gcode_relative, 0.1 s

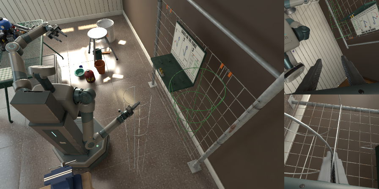R 253 -633 576, 76 -64 -8, 5 -6 100, 5. L 552 20 1132, -64 -77 -1, 73 -62 30, 55. Base. Camera -691 -657 1959, 61 -1 -80, 0 -100 1

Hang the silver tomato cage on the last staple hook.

T1 G91 G1 X23.5 Y4.6 Z23.4 A-1.1 B-5.2 C0.3 S0.2
